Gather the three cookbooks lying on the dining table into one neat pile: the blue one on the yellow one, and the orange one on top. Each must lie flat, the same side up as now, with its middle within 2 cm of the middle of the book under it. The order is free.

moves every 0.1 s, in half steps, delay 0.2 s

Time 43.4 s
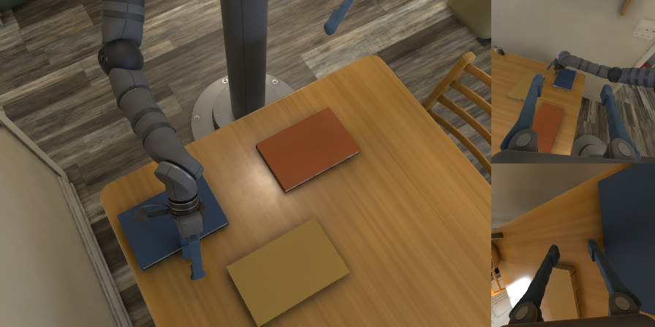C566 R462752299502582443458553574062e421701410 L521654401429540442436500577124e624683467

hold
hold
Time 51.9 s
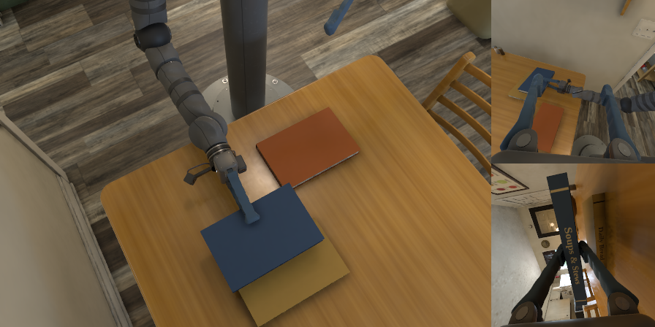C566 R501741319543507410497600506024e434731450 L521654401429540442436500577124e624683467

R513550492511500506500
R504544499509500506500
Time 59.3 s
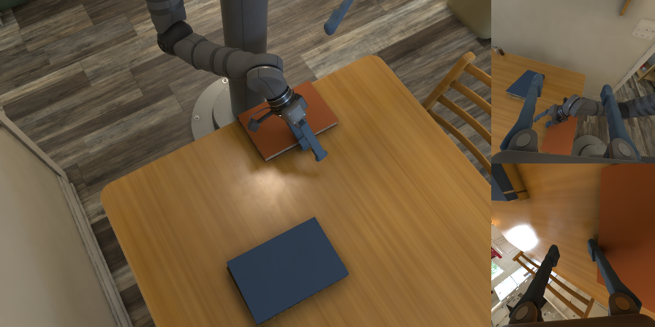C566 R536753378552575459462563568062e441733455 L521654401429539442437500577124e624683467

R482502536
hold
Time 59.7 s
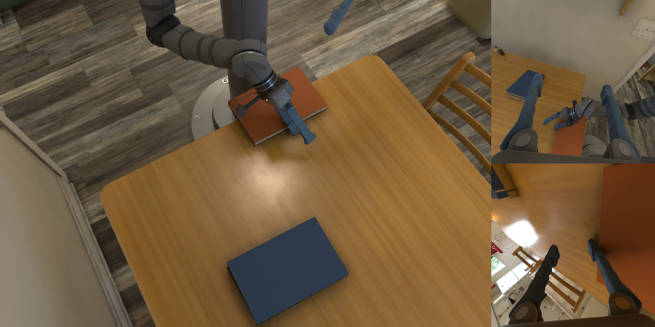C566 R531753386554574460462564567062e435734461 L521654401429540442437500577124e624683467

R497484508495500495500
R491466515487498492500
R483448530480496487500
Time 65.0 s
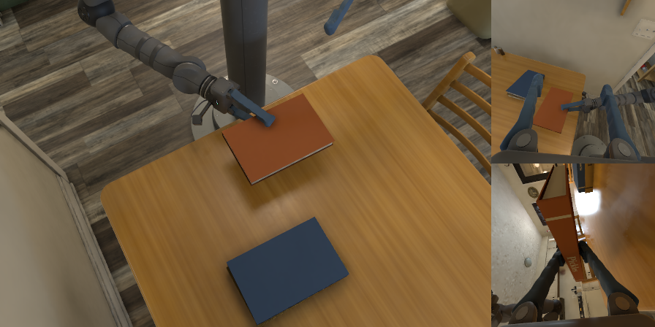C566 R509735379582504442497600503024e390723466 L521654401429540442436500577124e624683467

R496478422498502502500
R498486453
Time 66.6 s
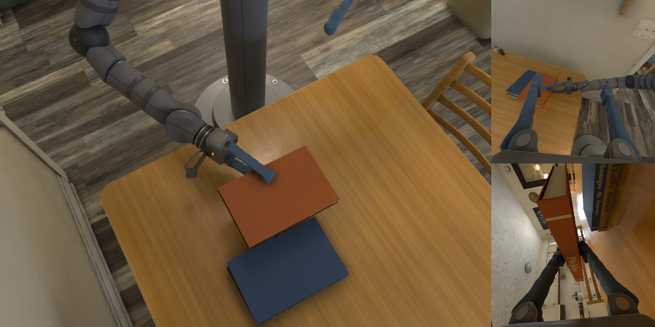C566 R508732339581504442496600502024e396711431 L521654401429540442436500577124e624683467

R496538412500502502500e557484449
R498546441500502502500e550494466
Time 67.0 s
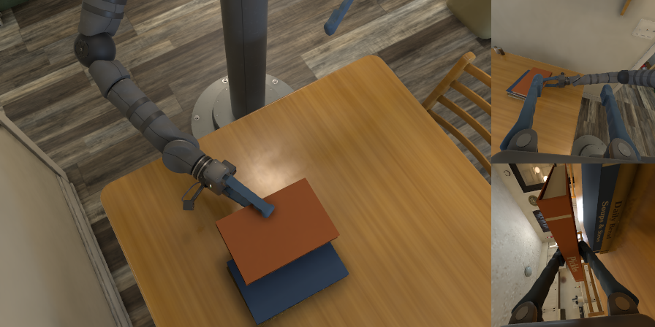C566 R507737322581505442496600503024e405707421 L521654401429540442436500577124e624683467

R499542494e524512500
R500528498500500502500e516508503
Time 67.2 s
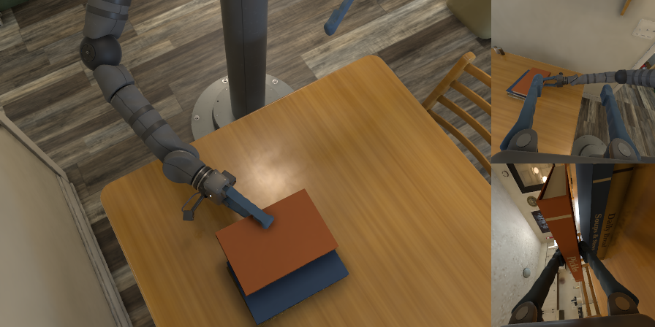C566 R507741319581506441495600504024e408707420 L521654401429540442436500577124e624683467

Re506504501
hold
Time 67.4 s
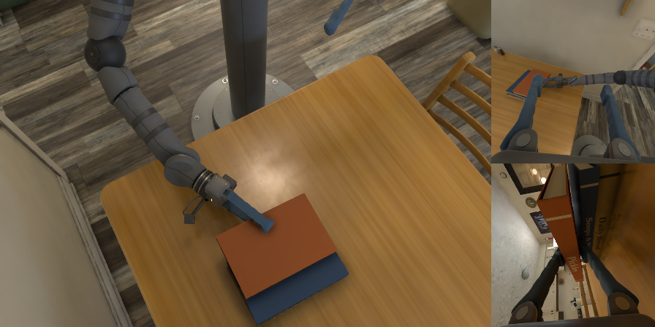C566 R507744319581505441496600504024e410709420 L521654401429540442437500577124e624683467

R500504500
hold
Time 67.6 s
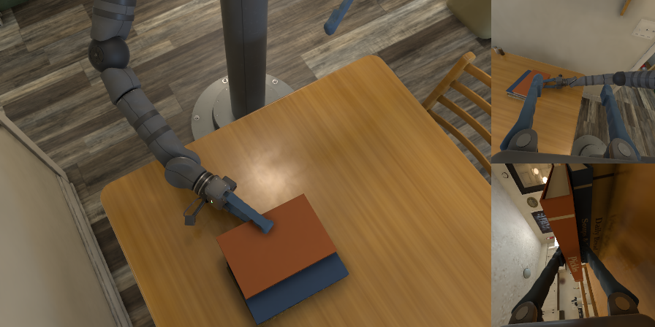C566 R507745319581505441496600503024e410709420 L521654401429540442437500577124e624683467

hold
R500504500503500505517
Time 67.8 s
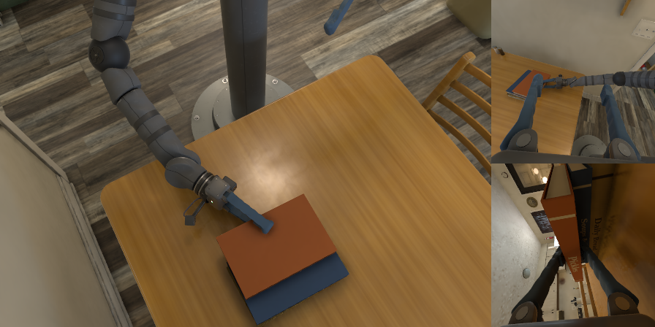C566 R507745319581506441496600503024e410709420 L521654401429540442437500577124e624683467

hold
hold
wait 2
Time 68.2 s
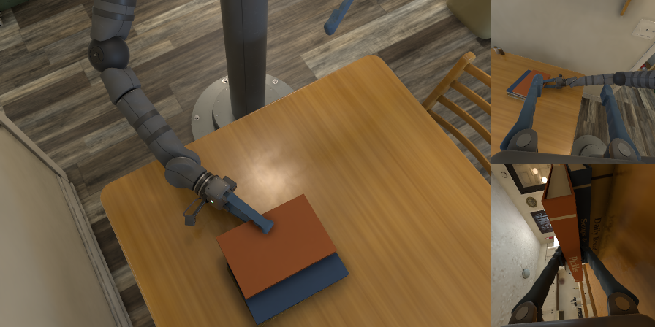C566 R507745319581506441495600504024e410709420 L521654401429540442437500577124e624683467

hold
R494500509
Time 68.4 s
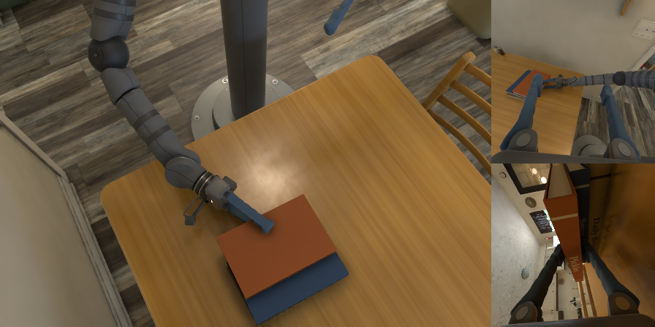C566 R507746319581507441495600504041e410708420 L521654401429540442437500577124e624683467

R486500526
R474502548
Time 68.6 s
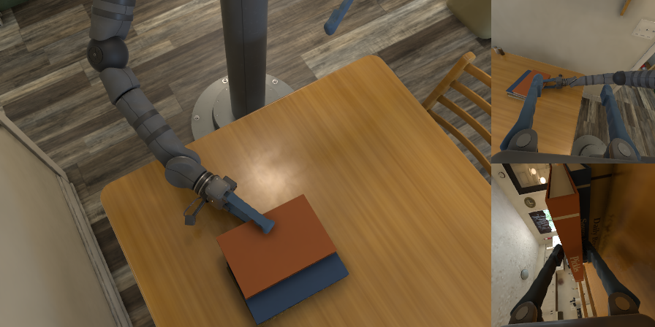C566 R507746319581508441494600505041e409708420 L521654401429540442437500577124e624683467

R465502567
R467488568
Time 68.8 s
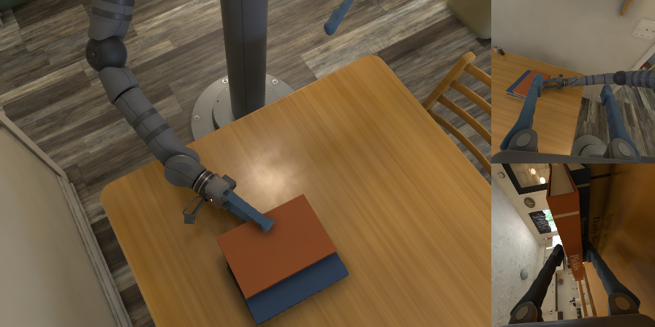C566 R506745320581508441494600505041e408708421 L521654401429540442437500577124e624683467

R481466556
R499456528
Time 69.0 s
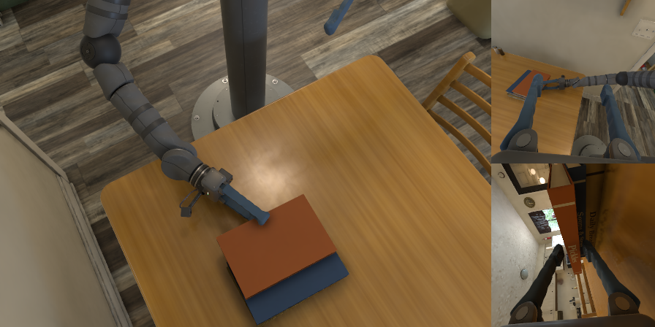C566 R503746327580508441493600505041e400710427 L521654401429540442437500577124e624683467

R512464500
R517482481
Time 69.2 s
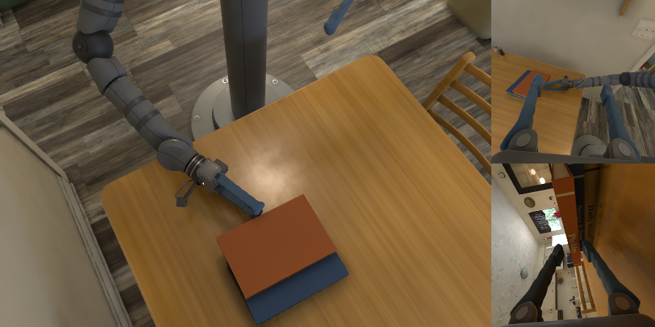C566 R501743331580508441494600505041e396710429 L521654401429540442437500577124e624683467

R516492476
R512498476
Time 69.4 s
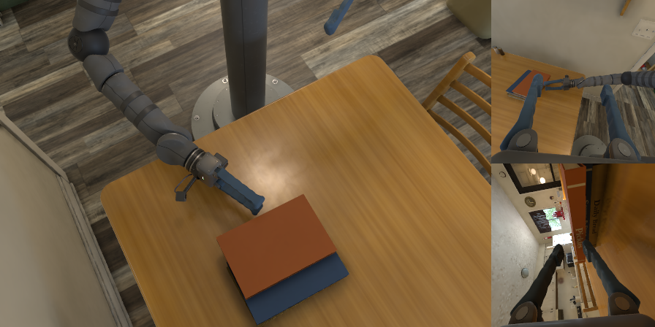C566 R502740331580508441494600505041e396709428 L521654401429540442437500577124e624683467

R509498479
R512500478
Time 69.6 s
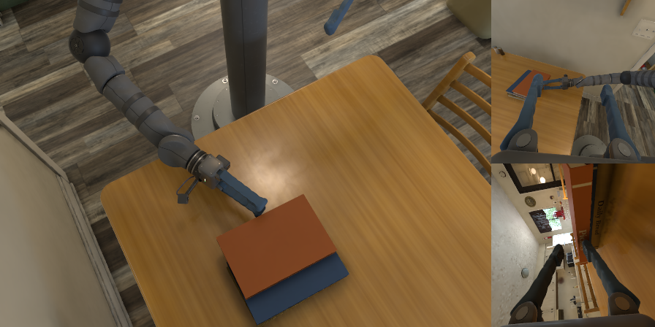C566 R504739330581508441494600505041e397709427 L521654401429540442436500577124e624683467

R514498478
R512500478
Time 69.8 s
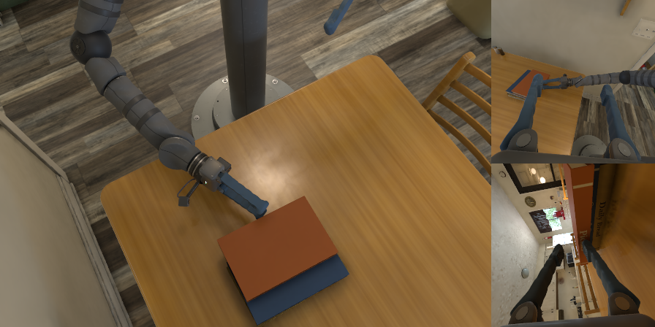C566 R504739328581508441494600505041e399708425 L521654401429540442437500577124e624683467

R512500478
R512500478
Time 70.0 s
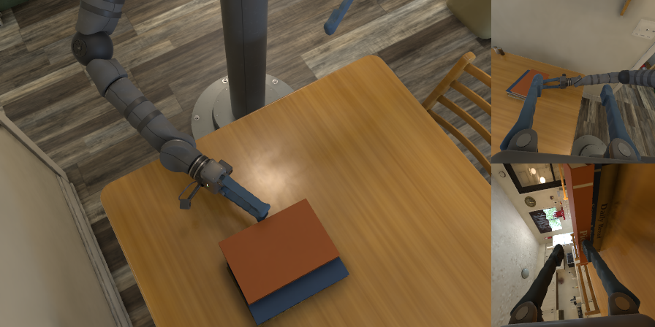C566 R505739326581508441494600505041e400708424 L521654401429540442437500577124e624683467

R512500478
R512498478
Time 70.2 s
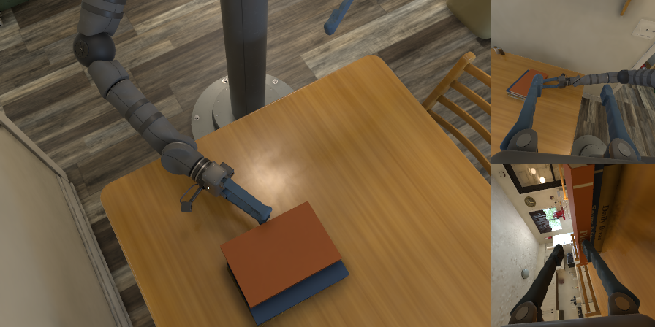C566 R506739325581508441494600505041e401707423 L521654401429540442436500577124e624683467

R512498478
R512500478
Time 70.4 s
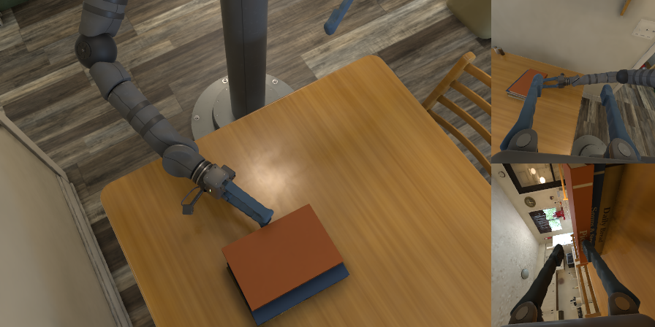C566 R507739323581508441494600505041e403707421 L521654401429540442436500577124e624683467

R512500478
R512500478
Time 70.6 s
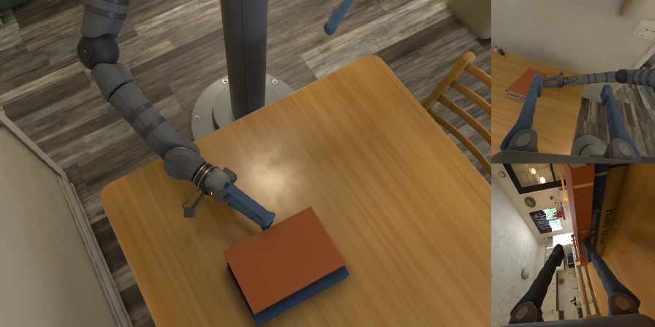C566 R508739321581508441494600505041e405706419 L521654401429540442436500577124e624683467

R511500480
R511500482
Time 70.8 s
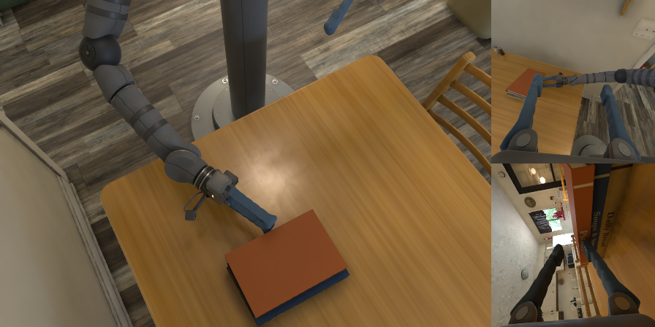C566 R509739319581508441494600505041e406706419 L521654401429540442436500577124e624683467

hold
hold
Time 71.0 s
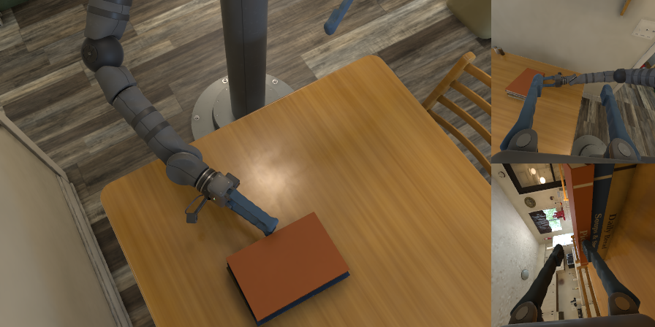C566 R510739317581508441494600505041e409705417 L521654401429540442436500577124e624683467

hold
hold
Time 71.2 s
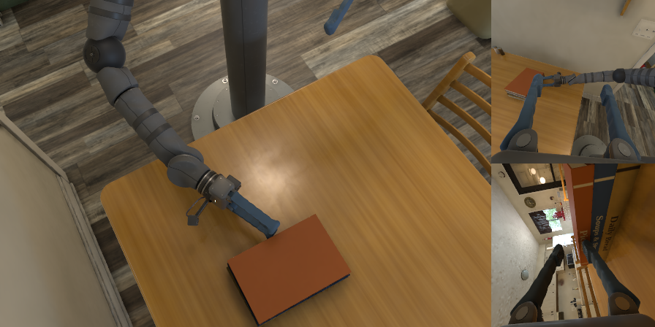C566 R510739317581508441494600505041e409705416 L521654401429540442436500577124e624683467

R488490514500500500540
R473476530500500502540
R456452547505500505540
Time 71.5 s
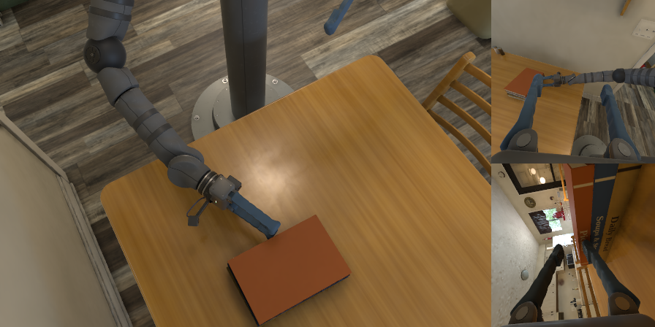C566 R510739317581508441494600505041e409705417 L521654401429540442437500577124e624683467

R446430558513500510540
R445408562519498517523
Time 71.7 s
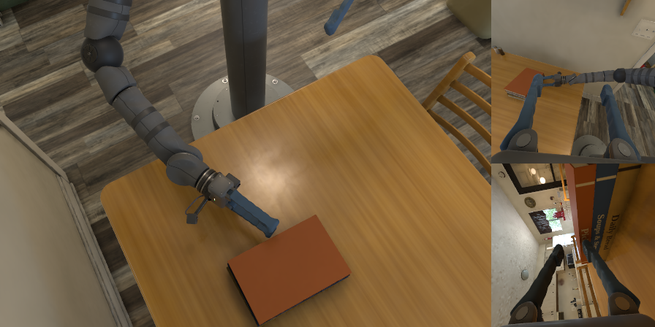C566 R508737319580509441493600505054e402704419 L521654401429540442437500577124e624683467

R449402563523498522500
R455414553523498520500
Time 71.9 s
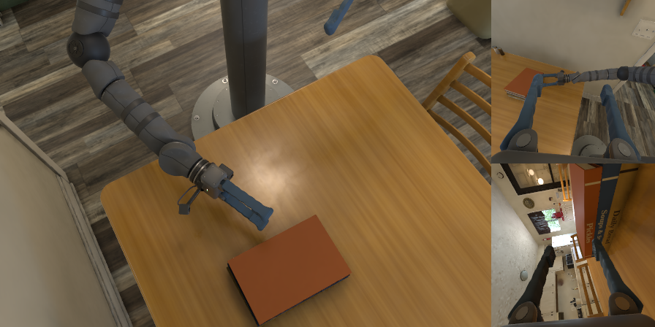C566 R503731324580513441490599509089e392697419 L521654401429540442437500577124e624683467

R463436543519500517500
R473462526514500510500
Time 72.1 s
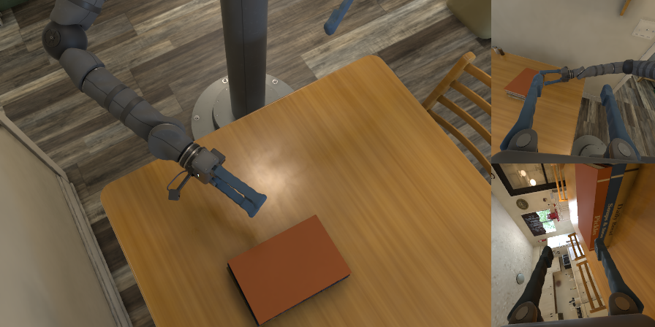C566 R500724328579520442485598513090e387691418 L521654401429540442437500577124e624683467

hold
hold
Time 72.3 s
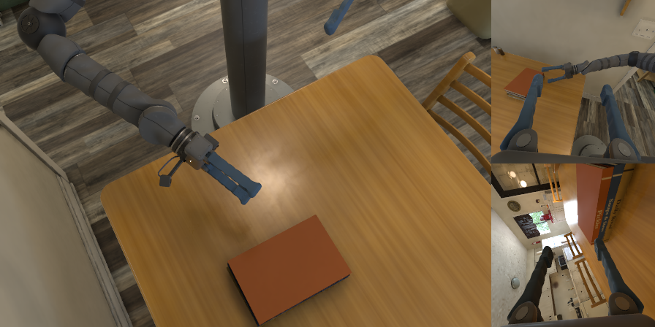C566 R496717332577529444479596520090e379677416 L521654401429540442437500577124e624683467

hold
hold
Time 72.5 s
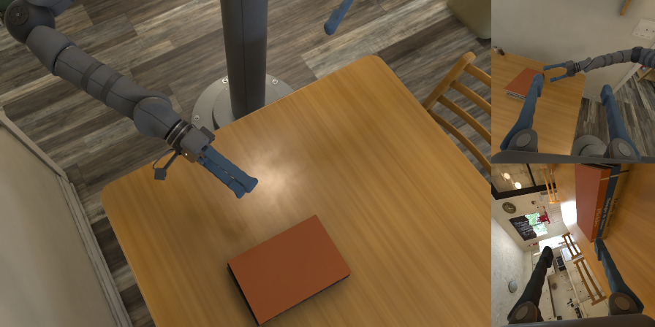C566 R495715333577531444478595523090e378675416 L521654401429540442437500577124e624683467

hold
hold
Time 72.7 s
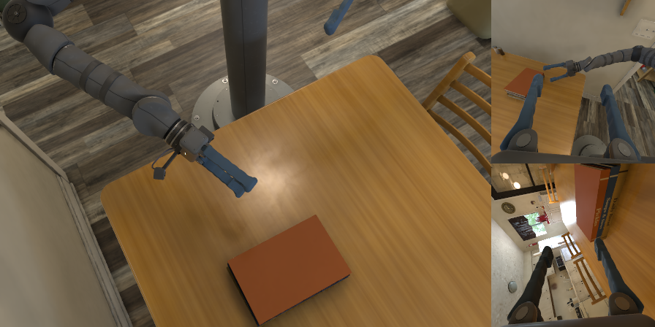C566 R495715333577531445478595523090e378674415 L521654401429540442437500577124e624683467

hold
hold
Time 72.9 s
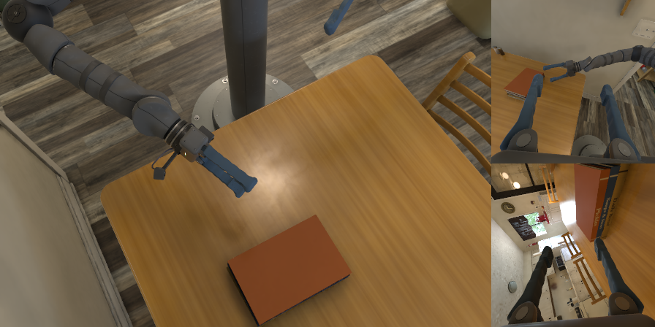C566 R495715333577531445478595523090e378674415 L521654401429540442437500577124e624683467

hold
hold
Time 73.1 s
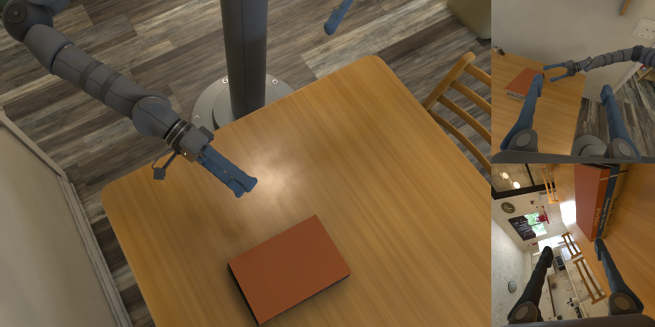C566 R495715333577531445478595523090e378674415 L521654401429540442437500577124e624683467

hold
hold
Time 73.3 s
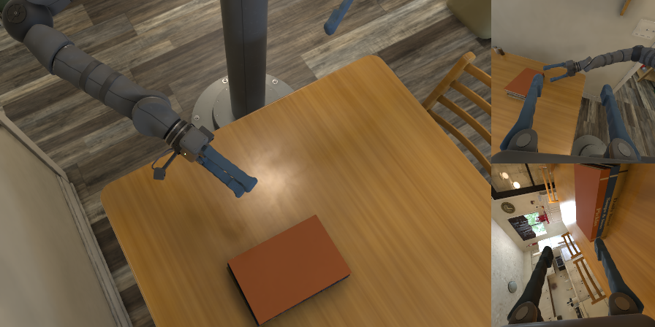C566 R495715333577531445478595523090e378674415 L521654401429540442437500577124e624683467

hold
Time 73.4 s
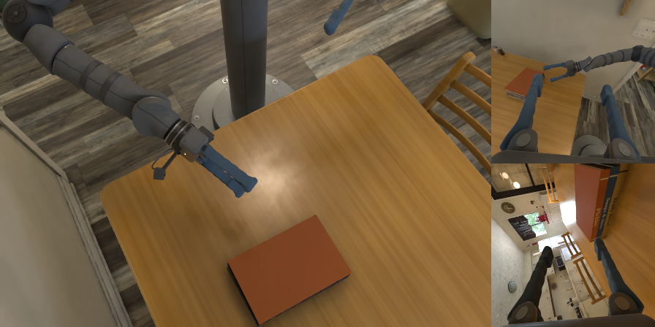C566 R495715333577531445478595523090e378674415 L521654401429540442437500577124e624683467

hold
hold
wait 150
done
